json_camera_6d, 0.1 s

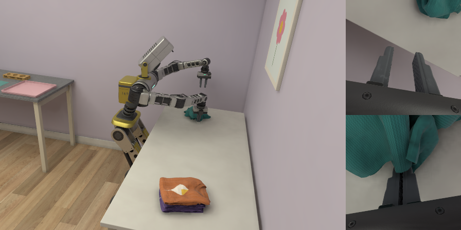R 204 40 2222, -10 83 55, 99 3 13, 2. L 255 -248 2361, -8 91 41, -99 -3 -13, 29. Base. Camera 1735, 8 -91 -41
{"right": {"position": [0.204, 0.040, 2.222], "rotation": [-0.098, -0.557, 0.825, 0.991, 0.026, 0.135], "gripper": 0.002}, "left": {"position": [0.255, -0.248, 2.361], "rotation": [0.108, 0.416, -0.903, -0.991, -0.028, -0.132], "gripper": 0.029}, "base": [0.000, 0.000, 0.000]}

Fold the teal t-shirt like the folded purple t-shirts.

{"right": {"position": [0.198, 0.039, 2.216], "rotation": [-0.097, -0.563, 0.821, 0.990, 0.029, 0.137], "gripper": 0.005}, "left": {"position": [0.255, -0.248, 2.361], "rotation": [0.111, 0.416, -0.903, -0.991, -0.027, -0.134], "gripper": 0.029}, "base": [0.000, 0.000, 0.000]}
